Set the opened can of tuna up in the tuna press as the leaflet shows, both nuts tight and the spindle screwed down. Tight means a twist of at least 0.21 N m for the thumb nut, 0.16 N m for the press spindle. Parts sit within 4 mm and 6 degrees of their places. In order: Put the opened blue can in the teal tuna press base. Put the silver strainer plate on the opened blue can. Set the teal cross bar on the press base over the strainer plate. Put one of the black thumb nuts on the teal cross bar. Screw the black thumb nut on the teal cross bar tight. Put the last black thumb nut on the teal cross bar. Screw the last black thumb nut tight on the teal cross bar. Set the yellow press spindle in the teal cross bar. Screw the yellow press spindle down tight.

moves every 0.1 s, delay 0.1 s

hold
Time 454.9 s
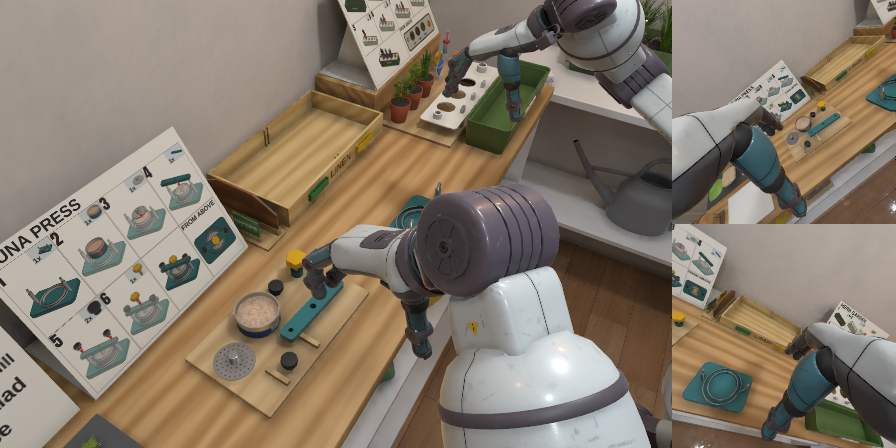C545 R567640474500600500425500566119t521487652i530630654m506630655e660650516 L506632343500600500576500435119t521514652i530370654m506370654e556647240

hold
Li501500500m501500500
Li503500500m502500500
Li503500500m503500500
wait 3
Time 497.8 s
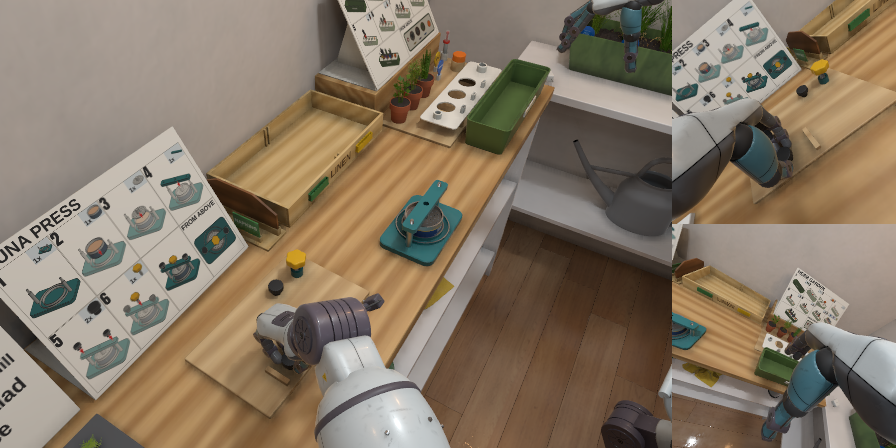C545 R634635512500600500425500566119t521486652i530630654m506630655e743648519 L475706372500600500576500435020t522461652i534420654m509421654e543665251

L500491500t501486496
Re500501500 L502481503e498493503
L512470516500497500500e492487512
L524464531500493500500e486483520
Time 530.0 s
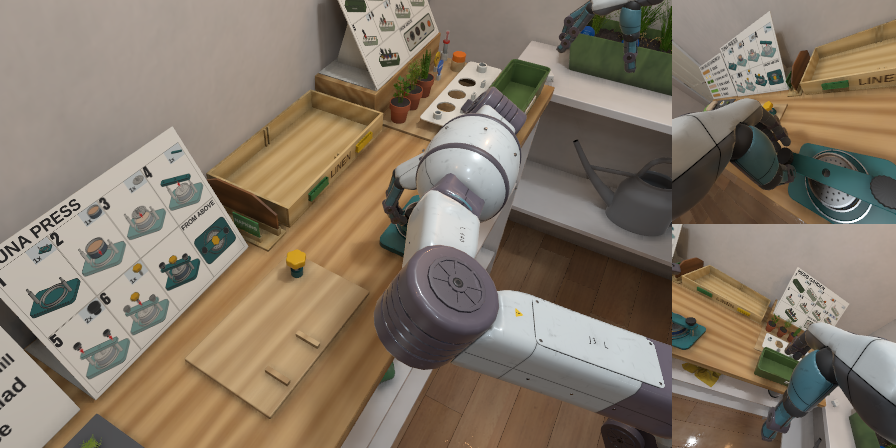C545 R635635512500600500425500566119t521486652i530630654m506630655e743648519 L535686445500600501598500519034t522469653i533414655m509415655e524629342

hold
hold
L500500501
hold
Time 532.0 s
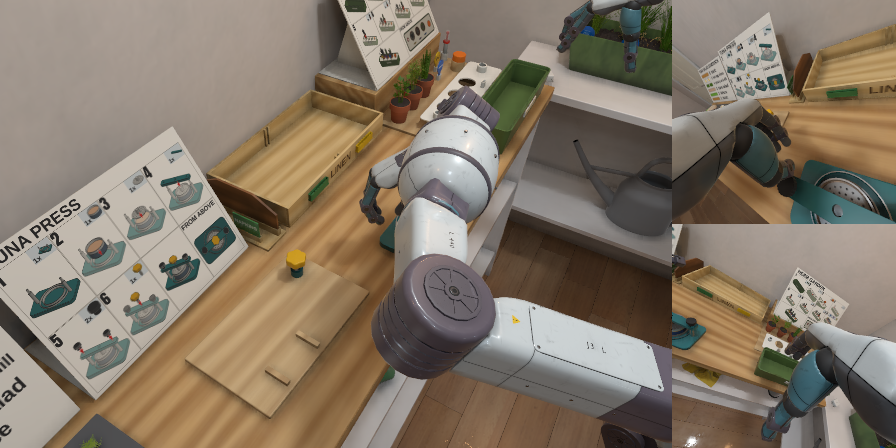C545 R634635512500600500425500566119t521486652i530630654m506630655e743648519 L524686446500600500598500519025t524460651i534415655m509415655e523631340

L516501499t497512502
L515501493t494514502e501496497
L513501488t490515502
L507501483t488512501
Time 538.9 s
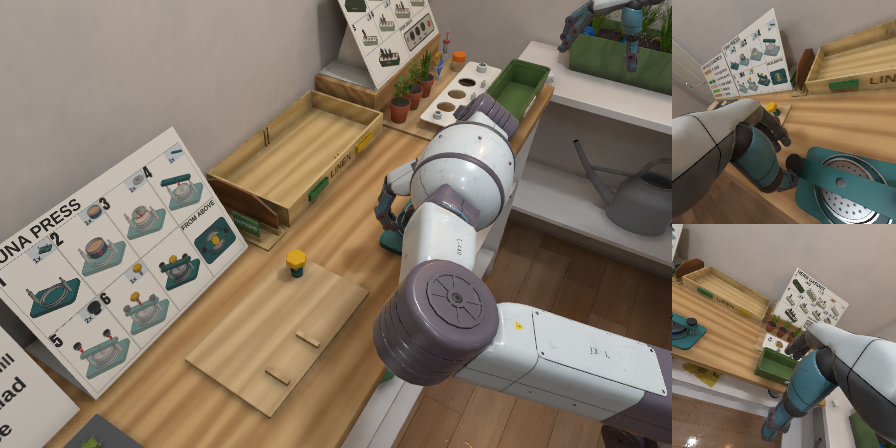C545 R635635512500600500425500566119t521486652i530630654m506630655e743648519 L531687441499600500598501520044t521480654i534415655m509415655e523631337

L486500500t500493499
L488500497t503493499
L493501491t506493500
L510501491t506495500e501497496
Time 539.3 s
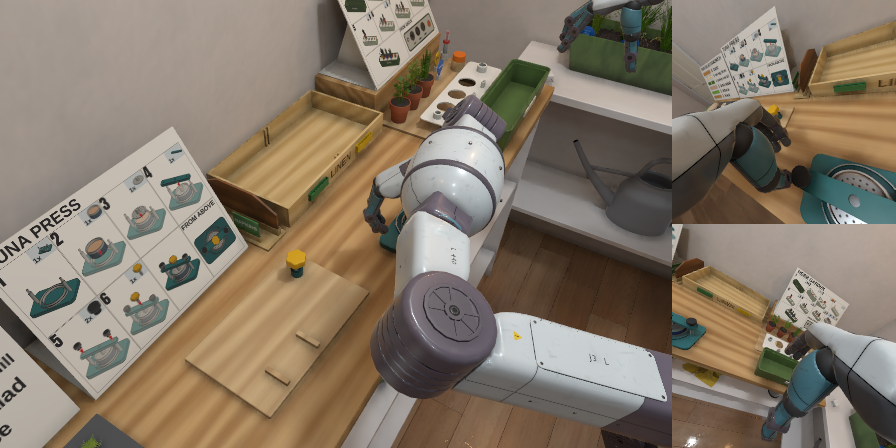C545 R634635512500600500425500566119t521486652i530630654m506630655e743648519 L525687440500600500598500519039t513474653i534415655m509415655e522632333

L528500497t504498501e503492506
L531499515t503500501
L522499528t501501500
L510500524
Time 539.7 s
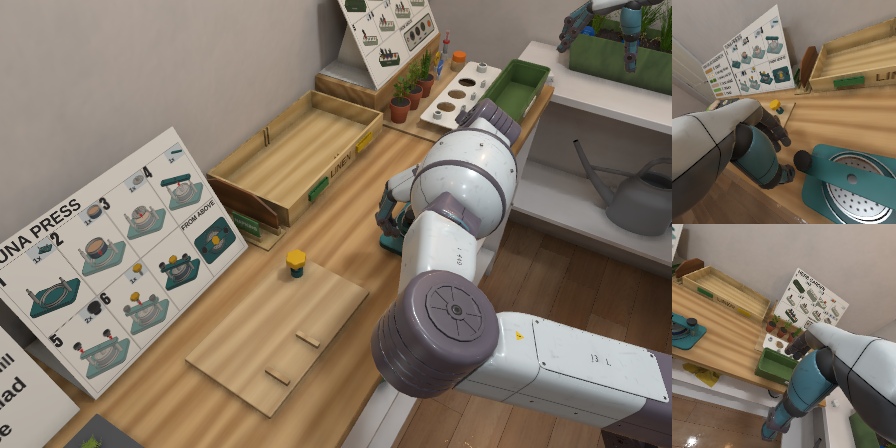C545 R634634511500600500425500566119t521486652i530630654m506630655e743648519 L532687439499600500598501519033t521469654i534415655m509415655e523630336

L503501510
hold
hold
hold
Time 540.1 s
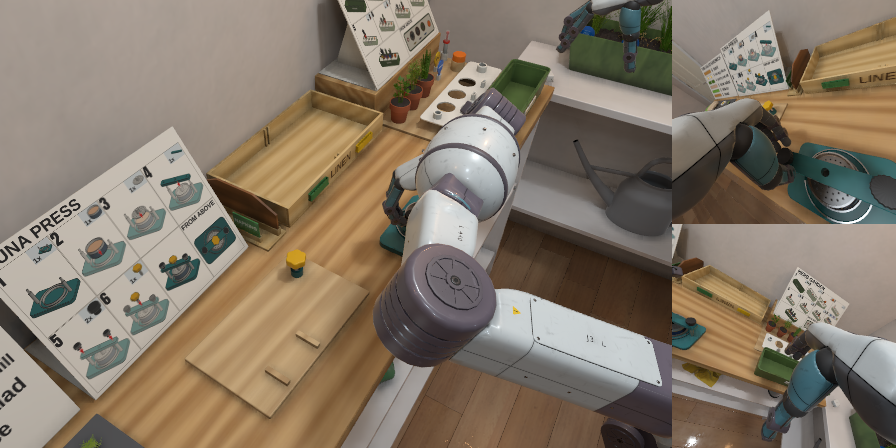C545 R634635512500600500425500566119t521486652i530630654m506630655e743648519 L535687445499600500598501519034t521469653i534415655m509415655e524630343

hold
L500501502
L499501501
hold
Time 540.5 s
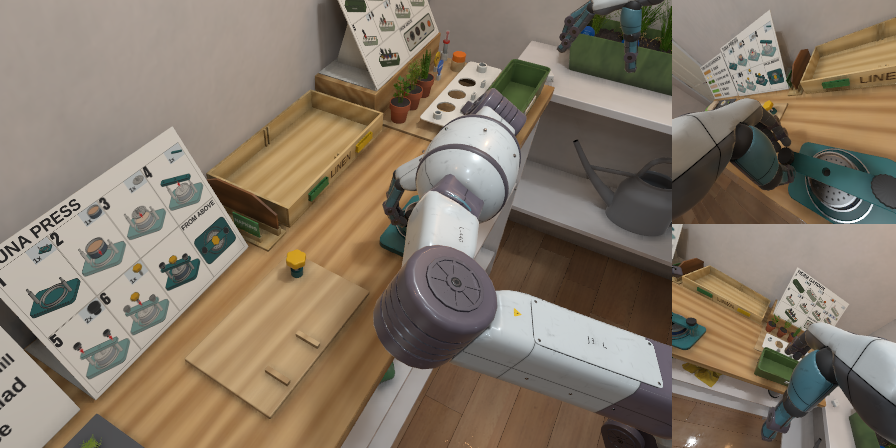C545 R634635512500600500425500566119t521486652i530630654m506630655e743648519 L535687445500600500598500519034t521469653i534415655m509415655e524630342

hold
hold
hold
L500500500500502500500t500497500i500504500m500504500
L500500500500504500500t500493500i500506500m500506500
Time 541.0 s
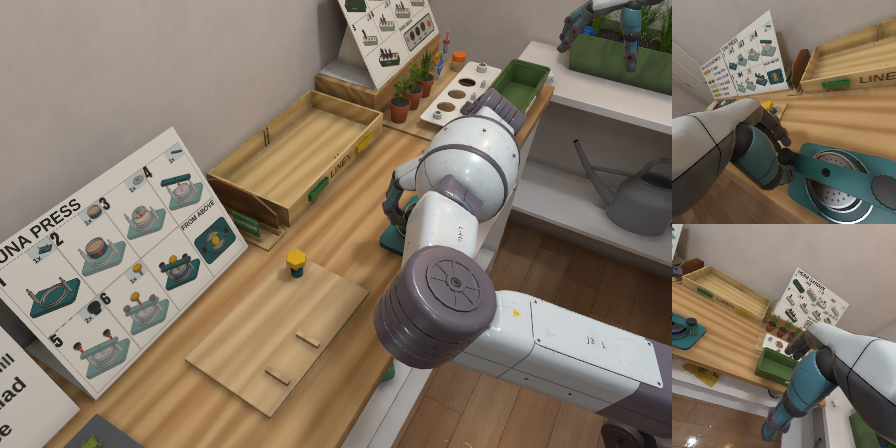C545 R634635512500600500425500566119t521486652i530630654m506630655e743648519 L535687445500600500598500519034t521469653i534415655m509415655e524630342

L500500500500505500500t500490500i500506500m500506500
L500500500500506500500t500496500i500506500m500506500
L500500500500510500500t500497499i500503499m500502499e499498488
L500501499500518500500t501487496i499507497m500506497
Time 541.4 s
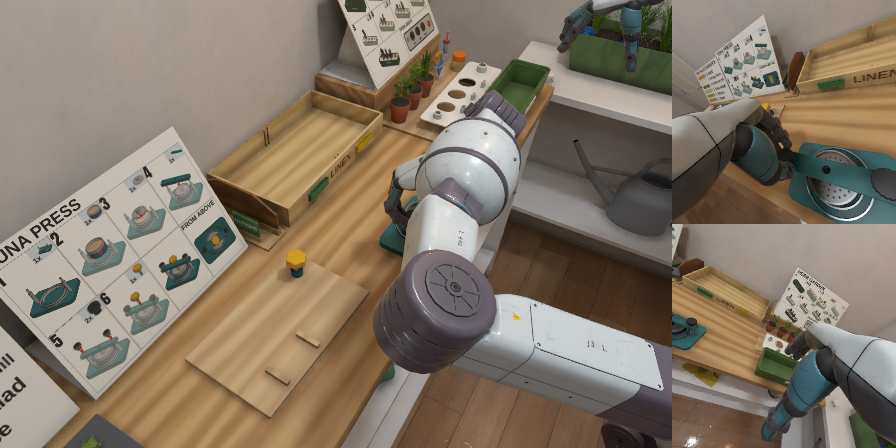C545 R634635512500600500425500566119t521486652i530630654m506630655e743648519 L535687445499600500599501513022t521464654i534421655m509421655e523630341

L500500499501533499500t502477492i498511496m499510495
L499500499501546499500t502475492i498513496m499511495e493516450
L498500498501553499500i498514496m499512495
L499499498502553499500t502475492e496524445
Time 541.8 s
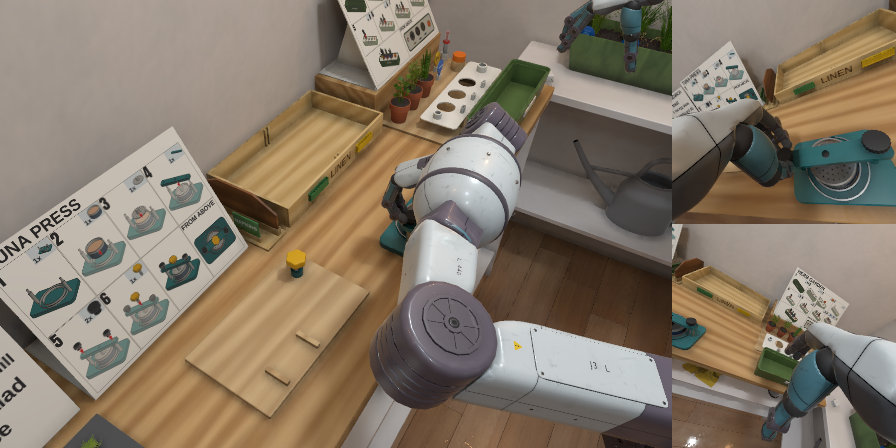C545 R634635512500600500425500566119t521486652i530630654m506630655e743648519 L535687445500600499598500479019t521462653i534422654m508422654e522633328

L498499499502550499500
L498499499502547499500
L498499499502543499500e499521472
L498499500502537499500
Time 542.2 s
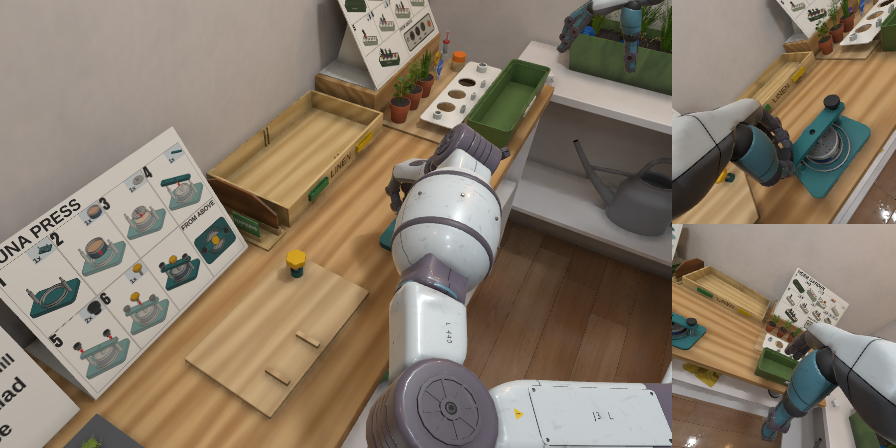C545 R634635512500600500425500566119t521486652i530630654m506630655e743648519 L535687445499600499553500415019t522461653i534422655m508423654e520643311

L498499500501533499500
L498499500501532498500
Re500501500 L498499501501532498500t501477492m500511496e497512503
L498499501501532499500
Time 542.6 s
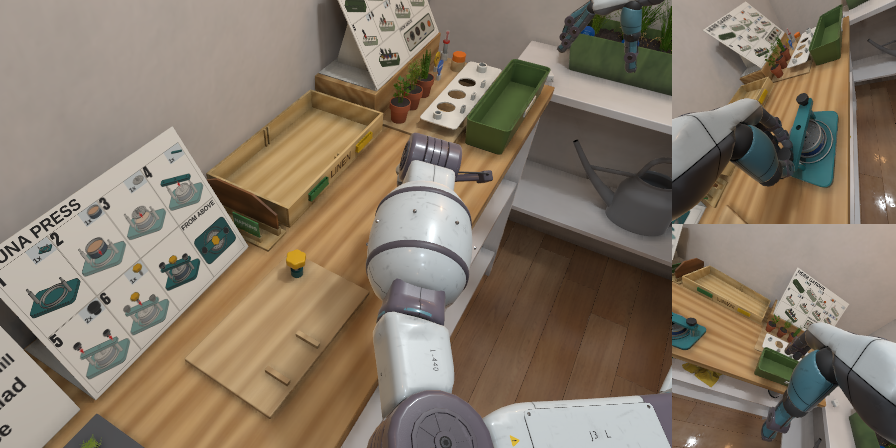C545 R634635512500600500425500566119t521486652i530630654m506630655e743648519 L534687445499600500511500401019t522461653i534422655m508423654e520649306

L498499501500532500500
L499499501500533499500
L499499501500533499500t499478493i498513496m500509496e496509522
L499500501500533499500
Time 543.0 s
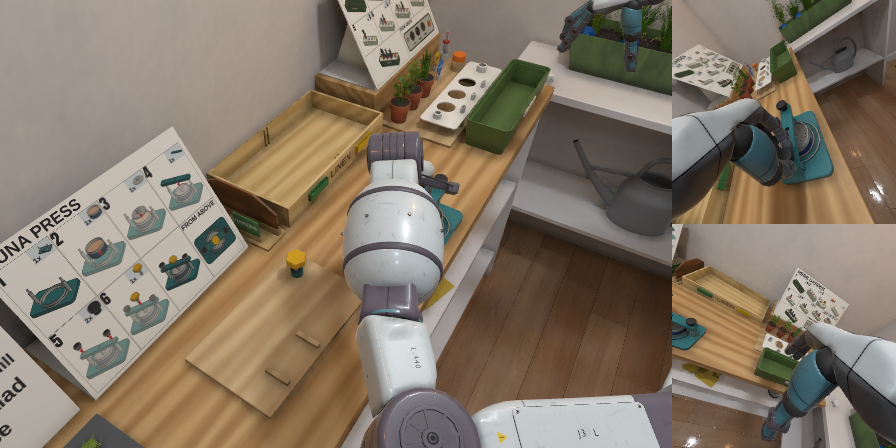C545 R634635512500600500425500566119t521486652i530630654m506630655e743648519 L534687445499600501461500408018t524461653i534422655m508423654e518655311

L500500501499532500500t496479493
L500500501499533500500m500508497
L500500501499533499500t495480493m500507497e498506536
L500500501499533499500t494480493
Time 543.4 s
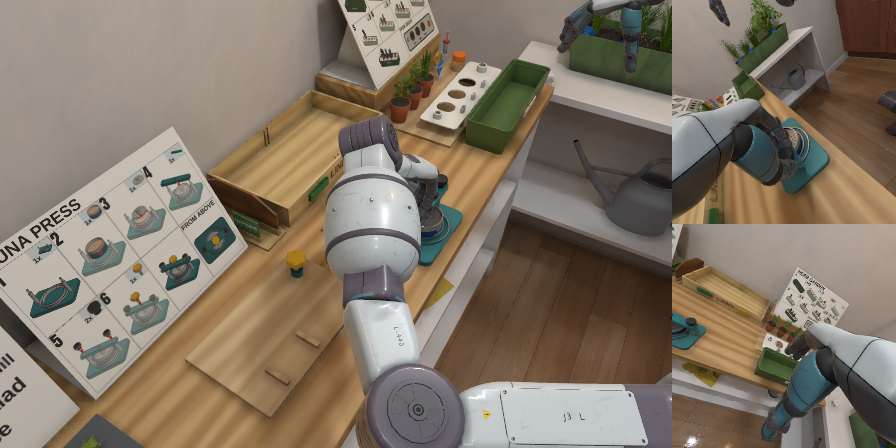C545 R634635512500600500425500566119t521486652i530630654m506630655e743647519 L534687445500600501424500435018t526461653i534421655m508424654e517658322

L501500501499533500500t492480493e501500537
Re500500500 L501500501499533500500
L501499501499526500500t489480493
hold
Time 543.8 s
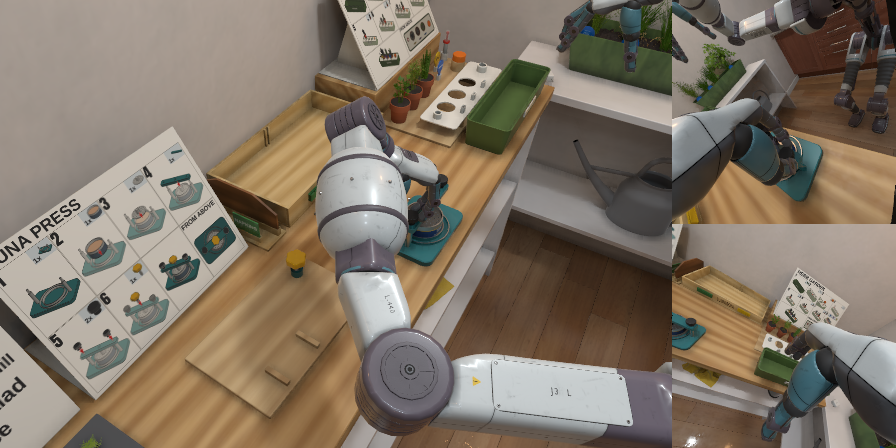C545 R634634512500600500425500566119t521486652i530630654m506630655e743647519 L533687445501600501405501469017t529461653i534420655m508426653e517659336

L500500500500495500500t487480492i498515495m501504498
hold
Lt486480492
hold
